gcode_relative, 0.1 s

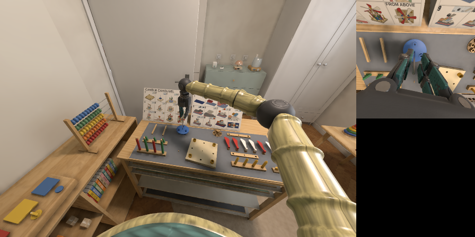R 841 187 180, 0 1 -100, -15 -99 -1, 22. Base. Camera 133 24 704, 76 22 -61, 28 -96 0

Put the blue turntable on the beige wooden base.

G91 G1 X0.2 Y-0.1 Z-0.4 A0.0 B0.0 C0.0 S0.1
